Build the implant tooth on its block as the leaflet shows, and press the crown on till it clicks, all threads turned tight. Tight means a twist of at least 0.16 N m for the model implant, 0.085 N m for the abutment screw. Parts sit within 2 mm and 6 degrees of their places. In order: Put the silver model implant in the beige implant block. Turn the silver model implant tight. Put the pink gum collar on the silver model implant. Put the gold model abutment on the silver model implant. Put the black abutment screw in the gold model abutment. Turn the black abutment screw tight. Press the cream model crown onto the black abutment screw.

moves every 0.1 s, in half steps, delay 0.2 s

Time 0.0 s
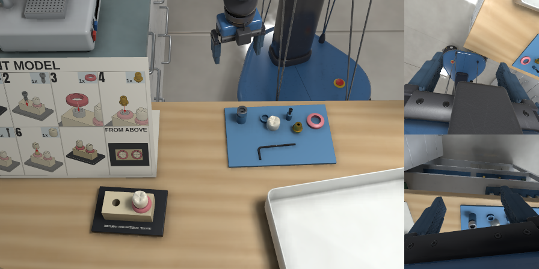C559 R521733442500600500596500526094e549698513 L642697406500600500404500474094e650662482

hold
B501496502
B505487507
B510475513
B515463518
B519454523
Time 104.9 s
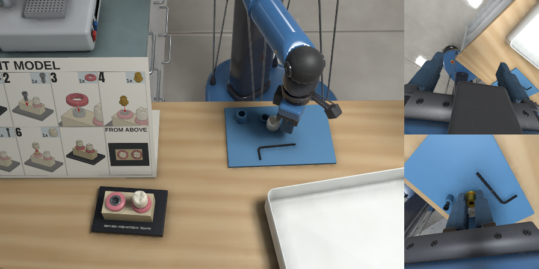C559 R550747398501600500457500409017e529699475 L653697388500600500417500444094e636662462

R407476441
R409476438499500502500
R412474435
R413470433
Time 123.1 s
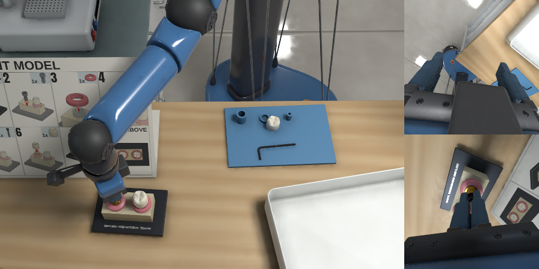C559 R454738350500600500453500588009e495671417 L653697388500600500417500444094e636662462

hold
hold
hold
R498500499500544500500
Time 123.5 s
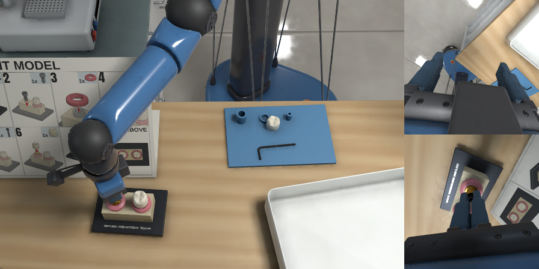C559 R454738350500600500453500588009e496672417 L653697388500600500417500444094e635662462

R498500499500588500500
R498500499500600500500
R498500499500602500500
R499500502500602500500
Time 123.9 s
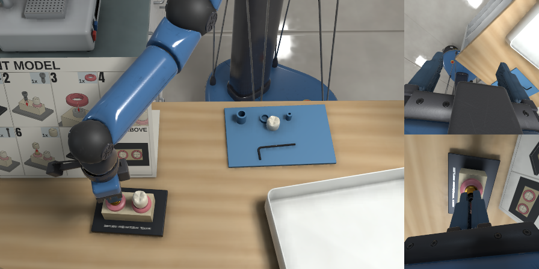C559 R454738350500600500494500600009e496671417 L653697388500600500417500444094e636662462

R499500502500602500500
R499500502500602500500
R499500502500602500500
R499500502500602500500
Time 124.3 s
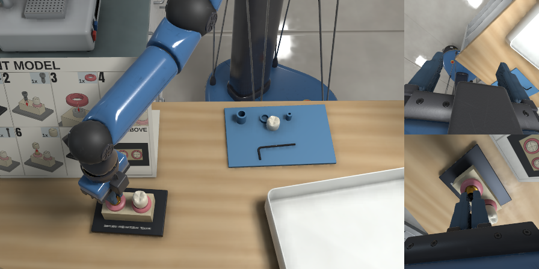C559 R453738349500600500567500575009e496672417 L653697387500600500417500444094e636662462

R500500504501602498500
R500500504501602498500
R500500504501602498500
R500500504501602498500
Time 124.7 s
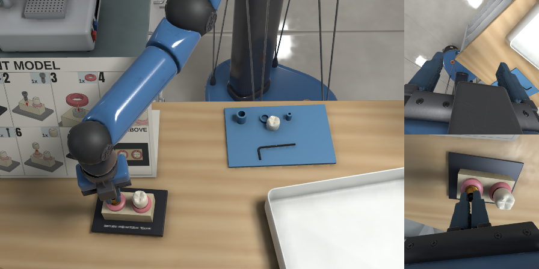C559 R453738349500600499599500515009e495671417 L653697387500600500417500444094e635662462

R503500503503602499500
R503500503503602499500
R503500503501602498500
R503500503500602500500
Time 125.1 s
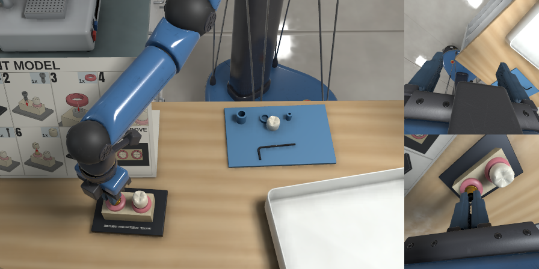C559 R453738349500600500574500433009e495671417 L653697387500600500417500444094e635662462

R503500503500602500500
R504500501501602498500
R504500501501602498500
R504500501500600500500
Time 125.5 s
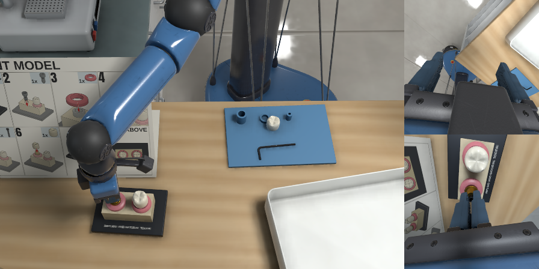C559 R452738350499600500514500401009e495671417 L653697387500600500417500444094e635662462

R504500500500600500500
R504500500498602499500
R504500500498602499500
R503500499500602500500
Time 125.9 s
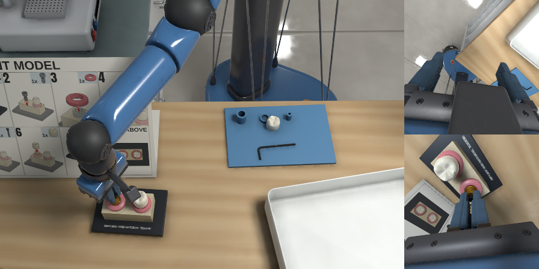C559 R453738350500600500433500426009e495672417 L653697388500600500417500444094e635662462

R503500499500602500500
R503500497498602499500
R501500496498594499511
R501500498500558500500
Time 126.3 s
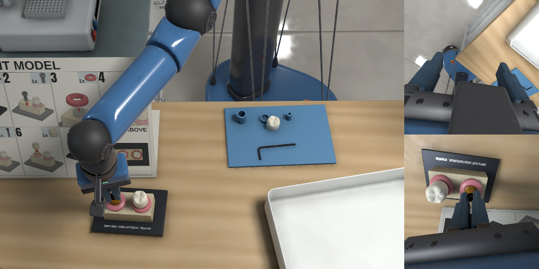C559 R453738350500600500400500496009e495672417 L653697388500600500417500444094e636662462

R501500498500520500500
hold
hold
R500498500
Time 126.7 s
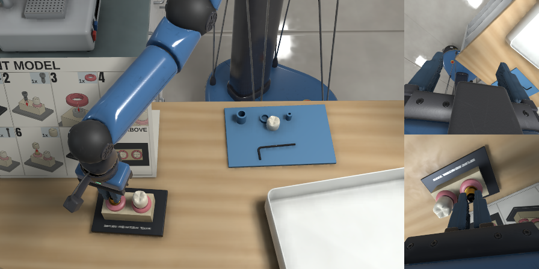C559 R453738350500600500405500531019e495672417 L653697388500600500417500444094e636662462

R499498502500492500500
R499498502500454500500
R500498500500414500500
R500498500500396500500
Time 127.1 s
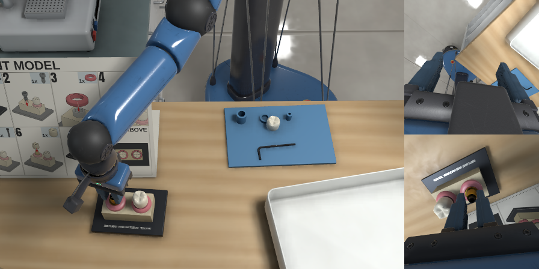C559 R453738350500600500404500529020e495671417 L653697387500600500417500444094e635662462

R500500500500392500500
R500500500500392500500
R502498501500392500500
R502498501500392500500
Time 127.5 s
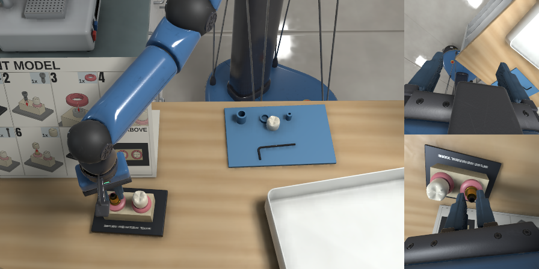C559 R453738350500600500415500448020e495671417 L653697387500600500417500444094e635662462

R499500502500394500500
R499498502500394500500
R500498500500394500500
R500500500500392500500
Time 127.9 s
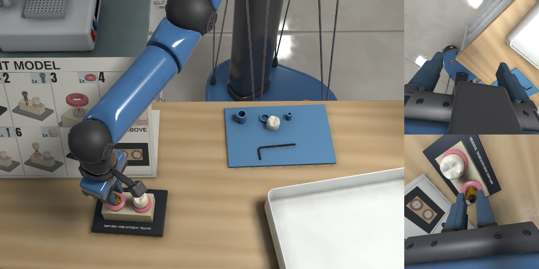C559 R453738350500600500481500402020e496672418 L653697388500600500417500444094e635662462

R500498500500392500500
R500498500500392500500
R500498500500394500500
R500498500500394500500
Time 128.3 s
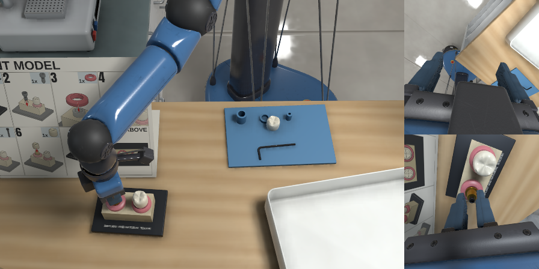C559 R453738350500600500559500420020e496672418 L653697387500600500417500444094e635662462

R500498500500392500500
R499500502500392500500
R499500502500394500500
R500498500500394500500
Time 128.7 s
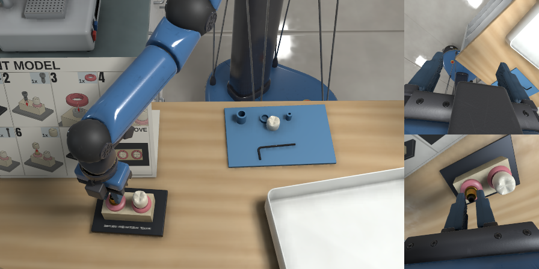C559 R453738350500600500598500479020e495672417 L653697388500600500417500444094e635662462

R500498500500392500500
R502498501499392502500
R500498500499394502500
R500500500500394500500
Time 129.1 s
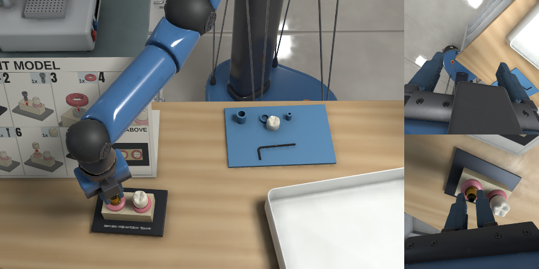C559 R453737350501600500581499558020e495671417 L653697388500600500417500444094e635662462

R500498500500394500500
R500498500500392500500
R500500500500392500500
R500498500500394500500
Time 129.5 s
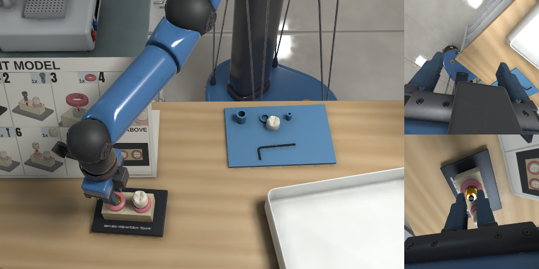C559 R453737350500600500513500599020e495671417 L653697388500600500417500444094e635662462

R499498502500402500500
R500498500500440500500
R500500500498480499500
R500500500498496499500
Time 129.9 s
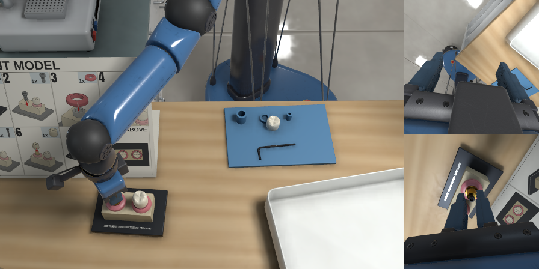C559 R453737350500600500438500578020e495671417 L653697387500600500417500444094e635662462

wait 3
R499500502500500500481
hold
R500500500
hold
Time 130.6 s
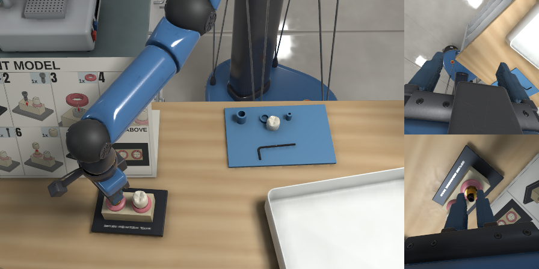C559 R453737350501600500430501572020e495671417 L653697387500600500417500444094e635662462

hold
hold
R500500500500508500500
R500500500500546500500
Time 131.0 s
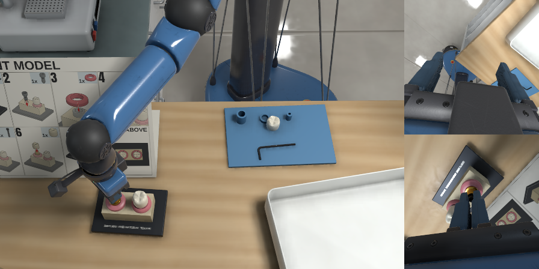C559 R453737350500600500430500572009e495671417 L653697388500600500417500444094e635662462

R500500500500586500500
R500500500500604500500
R500500500500608500500
R500500500502608501500
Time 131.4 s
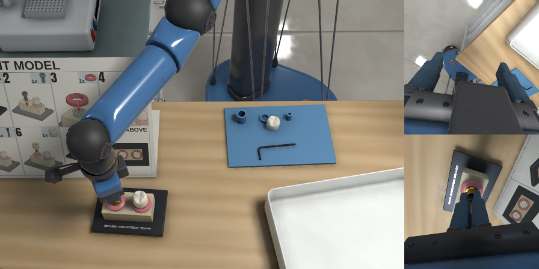C559 R453737350500600500469500595009e495671417 L653697388500600500417500444094e635662462

R500500500502606501500
R499500502500606500500
R499500502500608500500
R499500502500608500500
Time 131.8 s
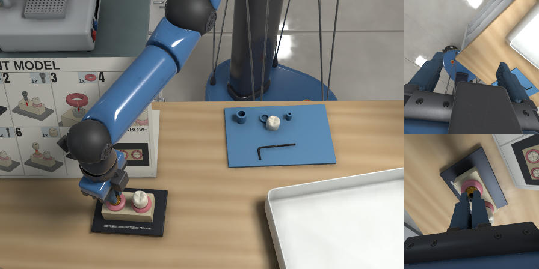C559 R453738350500600500558500582009e495671417 L653697388500600500417500444094e635662462

R502500501500606500500
R502500501500606500500
R500500500501608498500
R499500502501608498500
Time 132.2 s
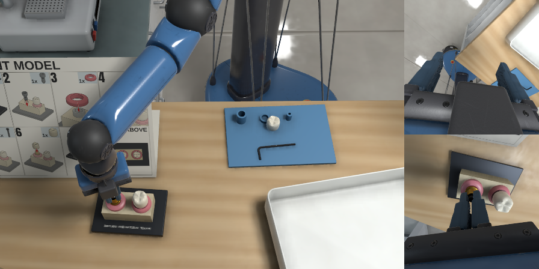C559 R453738350500600500597500523009e495671417 L653697387500600500417500444094e635662462

R499500502500608500500
R502500501500606500500
R502500501500606500500
R502500501500608500500
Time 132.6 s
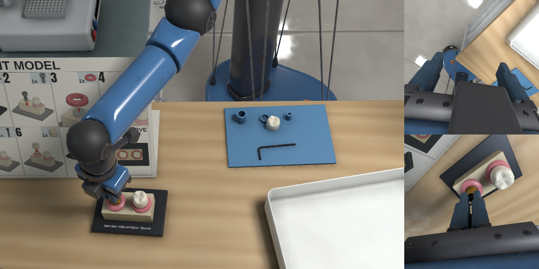C559 R453738350500600500583500444009e495671417 L653697387500600500417500444094e635662462

R501500503500608500500
R501500503500606500500
R502500501500606500500
R502500501500608500500
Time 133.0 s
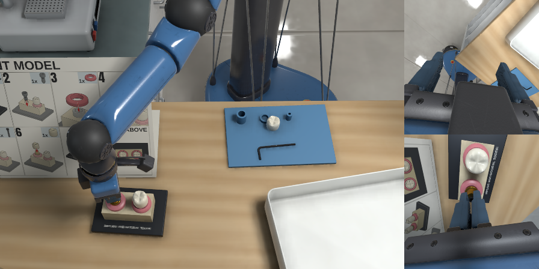C559 R453738350500600500505500400009e495671417 L653697387500600500417500444094e635662462

R502500501500608500500
R500500500500608500500
R500500500501608498500
R502500501500606500500
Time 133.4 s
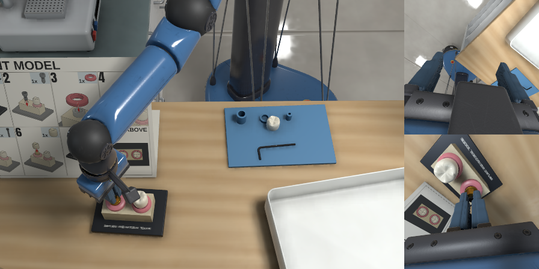C559 R453738350500600500429500429009e495671417 L653697388500600500417500444094e635662462

R502500501500606500500
R500500500500606500500
R500500500500600500510
R500500500500562500500
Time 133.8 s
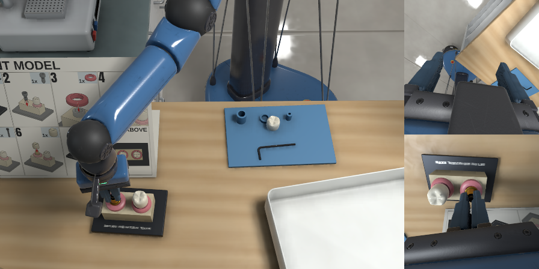C559 R453738350500600500400500504009e495671417 L653697388500600500417500444094e635662462

hold
hold
R500498500500492500500
R500498500500454500500
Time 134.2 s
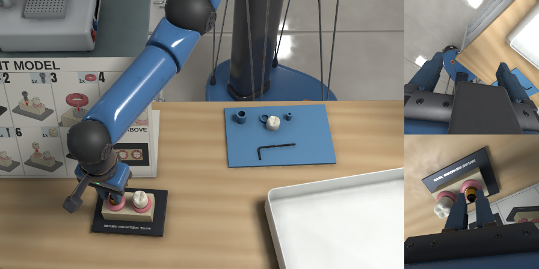C559 R453738350500600500405500531019e495671417 L653697388500600500417500444094e636662462

R499498502500414500500
R499498502500396500500
R500500500498394499500
R500500500498394499500
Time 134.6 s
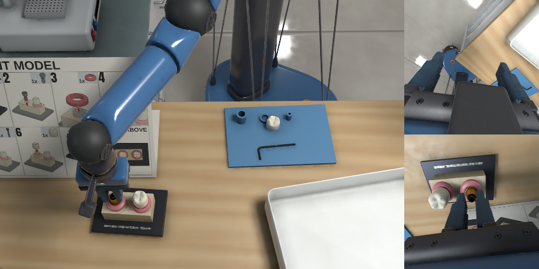C559 R453738350500600500401500486019e495671417 L653697388500600500417500444094e636662462

R500500500500394500500
R502500501500392500500
R502498501500392500500
R499498502500394500500
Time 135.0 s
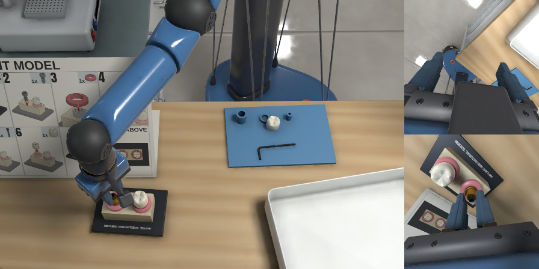C559 R453738350500600500452500412019e495671417 L653697387500600500417500444094e635662462

R499500502500392500500
R500500500500392500500
R500500500500394500500
R500498500500392500500
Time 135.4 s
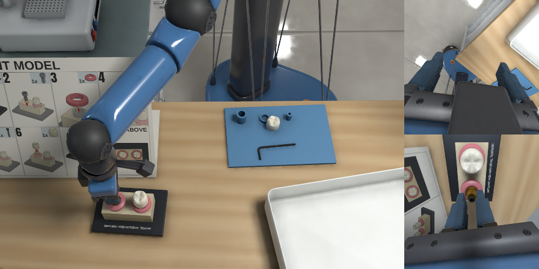C559 R453738350500600500522500402019e495671417 L653697388500600500417500444094e635662462

R500498500500392500500
R500498500500394500500
R500500500500394500500
R499500502500392500500
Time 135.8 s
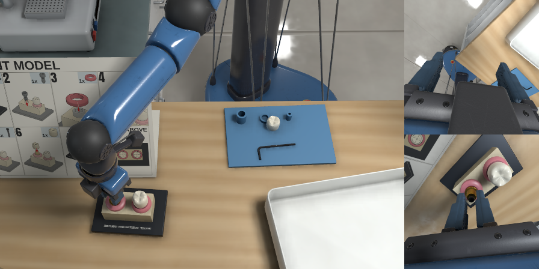C559 R453738350500600500587500450019e495671417 L653697387500600500417500444094e635662462

R499498502500392500500
R500498500500392500500
R500500500498394499500
R500500500498394499500
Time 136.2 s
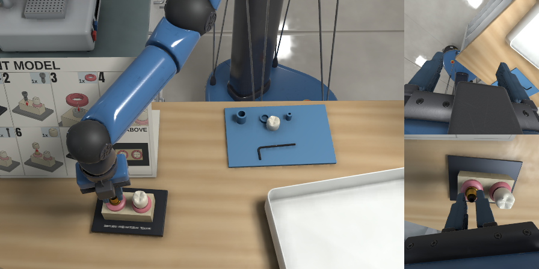C559 R453738350500600500592500540019e495671417 L653697388500600500417500444094e635662462

R500500500499392502500
R500500500499392502500
R501500503500394500500
R501498503500394500500
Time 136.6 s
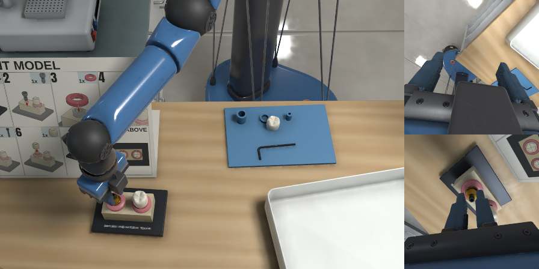C559 R453738350500600500533500595019e495671417 L653697388500600500417500444094e635662462

R500498500500392500500
R500500500500392500500
R500500500500402500500
R500500500500440500500
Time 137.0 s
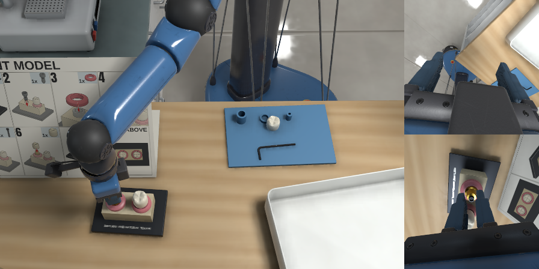C559 R453738350500600500462500592019e495671417 L653697388500600500417500444094e635662462

R500498500500480500500
hold
hold
R499500502500500500481
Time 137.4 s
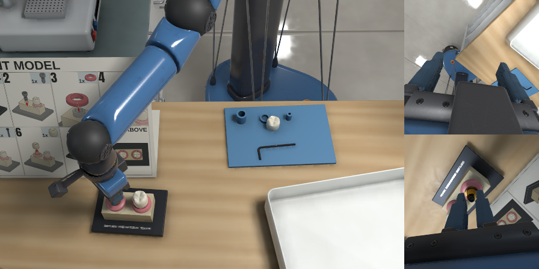C559 R453738350500600500431500572019e495671417 L653697387500600500417500444094e635662462

hold
hold
hold
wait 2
R500500500500508500500
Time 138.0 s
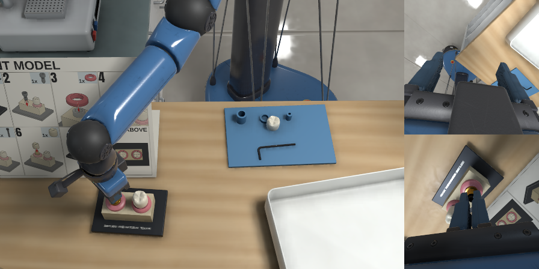C559 R453738350500600500431500572009e495671417 L653697388500600500417500444094e636662462

R500500500500546500500
R500500500500586500500
R500500500500604500500
R500500500500606500500
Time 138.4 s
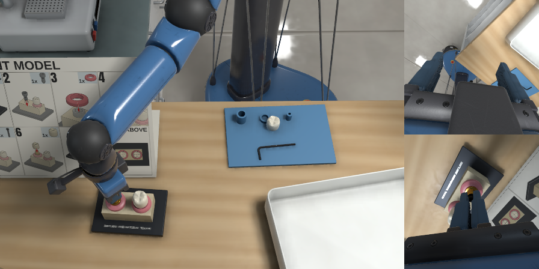C559 R453738350500600500451500587008e495671417 L653697388500600500417500444094e635662462

R500500500500606500500
R499500502500606500500
R499500502500608500500
R499500502500608500500
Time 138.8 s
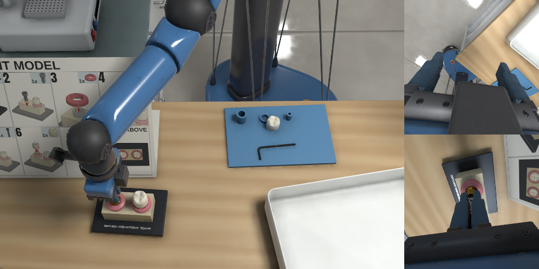C559 R453738350500600500520500598008e495671417 L653697388500600500417500444094e635662462

R499500502500606500500
R499500502500608500500
R501500503500608500500
R501500503500606500500
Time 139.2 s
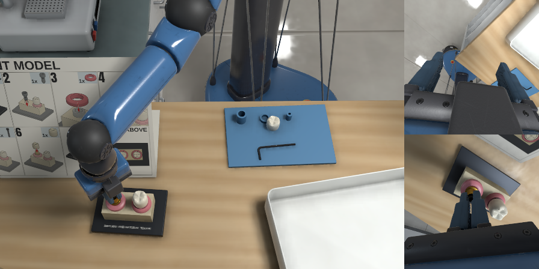C559 R453738350500600499590500543008e495672417 L653697387500600500417500444094e636662462

R501500503501606498500
R501500503501608498500
R501500503501608498500
R501500503501606498500
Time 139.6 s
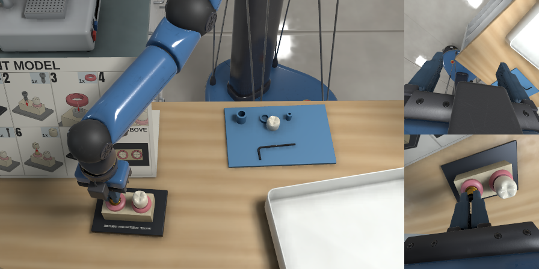C559 R453738350500600499596500472008e495672417 L653697387500600500417500444094e635662462

R501500503501608498500
R502500501500608500500
R502500501500606500500
R502500501501606498500
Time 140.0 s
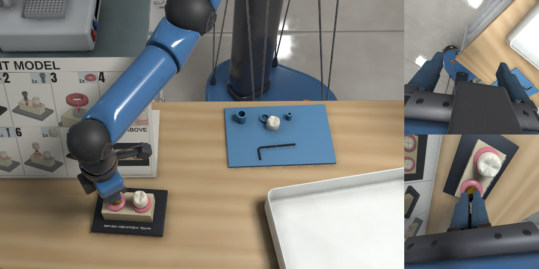C559 R453738350500600500544500410008e495672417 L653697387500600500417500444094e635662462

R501500503501606498500
R501500503500608500500
R502500501500608500500
R502500501500608500500
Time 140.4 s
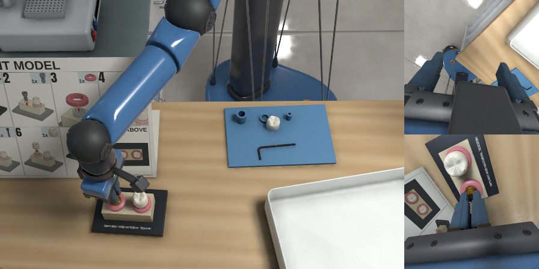C559 R453738350500600500455500411008e495672417 L653697387500600500417500444094e635662462

R502500501500608500500
R500500500501606498500
R500500500501606498500
R500500500500600500511
